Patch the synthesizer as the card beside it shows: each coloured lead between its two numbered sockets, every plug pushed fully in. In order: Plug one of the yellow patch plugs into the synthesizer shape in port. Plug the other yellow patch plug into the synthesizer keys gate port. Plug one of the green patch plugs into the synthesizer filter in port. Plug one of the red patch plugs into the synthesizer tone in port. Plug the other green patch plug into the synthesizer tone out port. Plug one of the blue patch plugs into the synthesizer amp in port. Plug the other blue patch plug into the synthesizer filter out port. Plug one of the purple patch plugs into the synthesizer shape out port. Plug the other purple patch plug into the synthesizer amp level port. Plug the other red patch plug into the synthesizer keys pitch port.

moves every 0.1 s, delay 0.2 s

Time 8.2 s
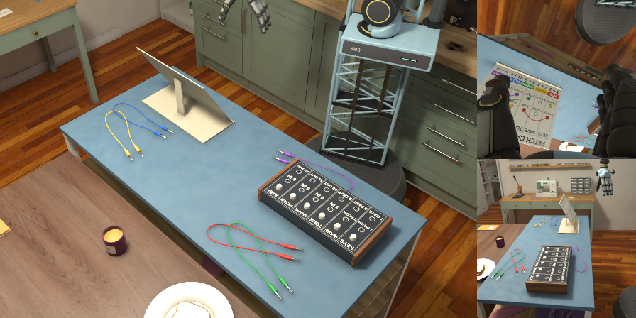C544 R500742696499600500594501466152t500408676i530590678m500590678r470590678e595609715

hold
B501500497
B505500488
B510500475
B516499462
R500500501 B520499451
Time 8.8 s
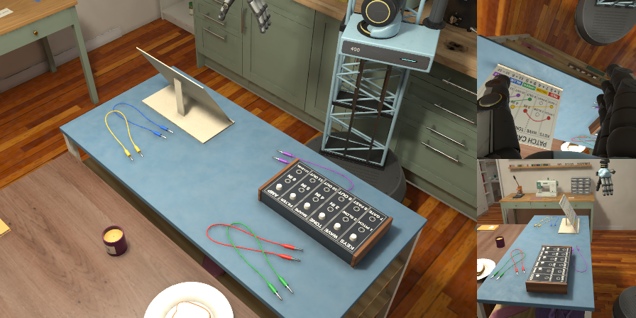C544 R499742699499600500593501463152t500408676i530590678m500590678r470590678e595609714

B524499442
B527498435
B530498428
R499500501 B531498426
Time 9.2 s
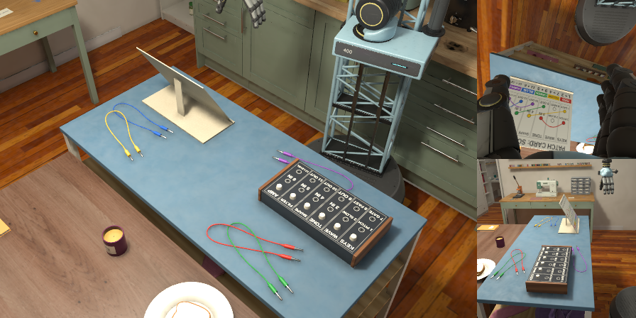C544 R494742716499600501585501447152t500408676i530590678m500590678r470590678e591609713

B531498425
B531498425
B530498428
R500500499 B528498434
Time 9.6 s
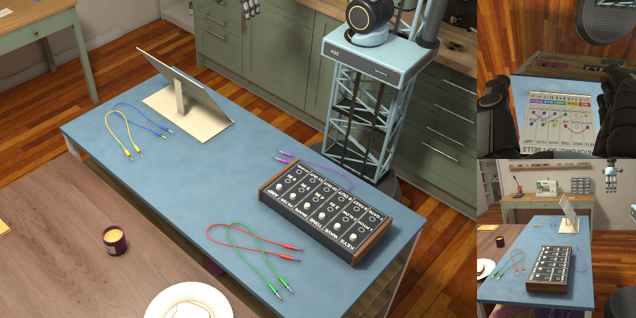C544 R491742733500600501573501432152t500408676i530590678m500590678r470590678e585609712

B524498442
B520499452
B515499463
R500500499 B511499474
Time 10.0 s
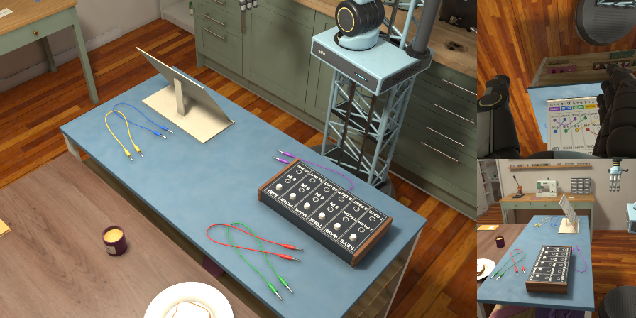C544 R492742749500600500560501420152t500408676i530590678m500590678r470590678e581609712

B506500486
R500500499
hold
hold
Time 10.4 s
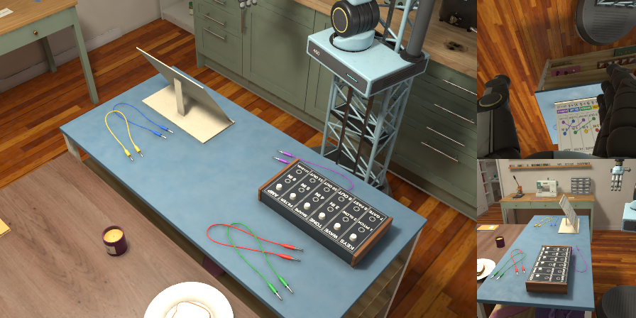C544 R492742753500600501556501417152t500408676i530590678m500590678r470590678e580609712

hold
hold
Ri500504499r500504499
Ri500514494r500514494
Ri500524486r500524486
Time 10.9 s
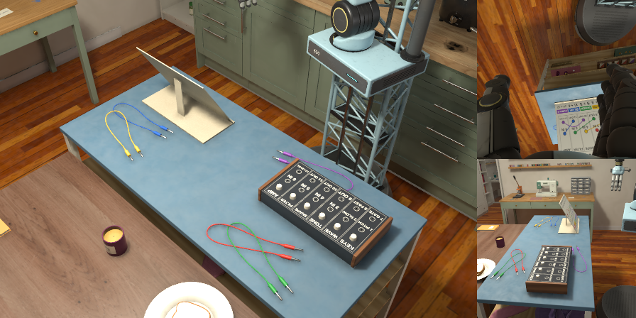C544 R492742753500600501556501417152t500408676i530591678m500590678r470591678e580609712

Ri500521487r500521487
Ri500516489r500516489
Ri500513490r500513490
hold
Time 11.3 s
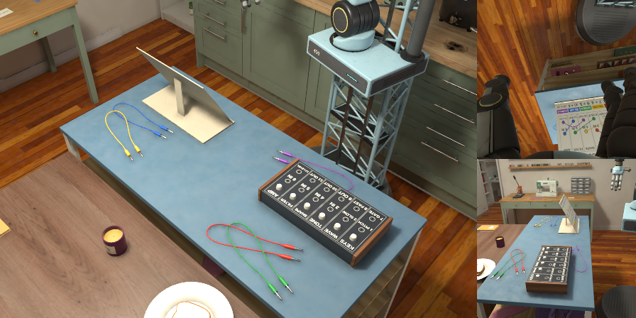C544 R492742753500600501556501417152t500407676i530616664m500590678r470616664e580609712

hold
R496500493t500501500
R490500485t500504500m500496500
R483500474499498501500t500507500m500493500
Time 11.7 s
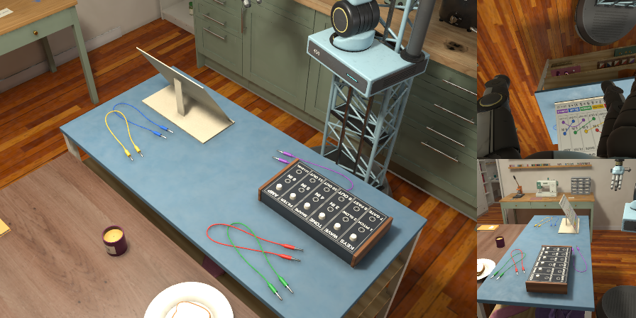C544 R492742752500600501556501417152t500408676i530624657m500590678r470624657e579609712

R477500466499497501500t500509500m500490500
R473500459498496501500t500510500m500490500
R470501455498495502500t500509499m500490499
R470501454498495502500t500508499m500490499
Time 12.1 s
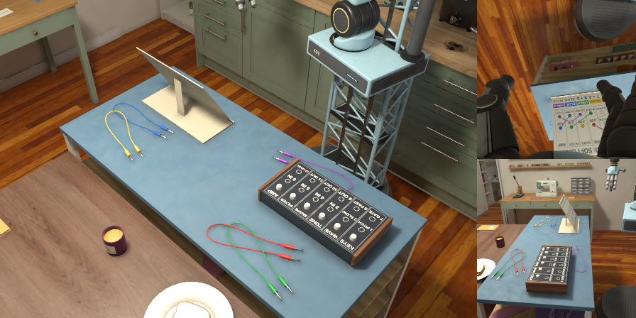C544 R483742739499600499559500419138t500418676i530624657m500579679r470624657e576610710

R470500454497495502500t500506500m500490500
R469500454497495502500t500506500m500490500
R469501455497494503500t500507500m500489500
R470501454497494503500t500508500m500489500e482507504
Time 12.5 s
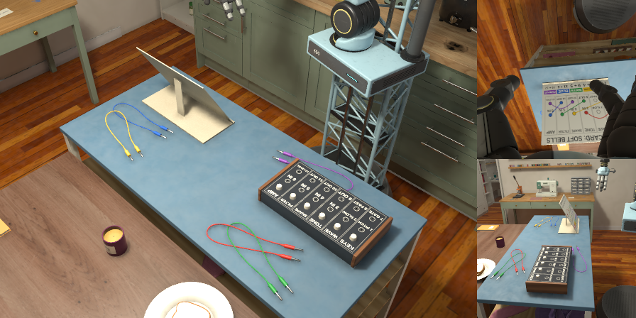C544 R471743720497600496565499424116t500426676i530624657m500566678r470624657e569611710

R470500455497495502500t500508500m500489500e480508505
R470500455497495502500t500509500m500489500
R469500455497494502500t500509500m500489497
R470501454497494502500t500509500m500489492
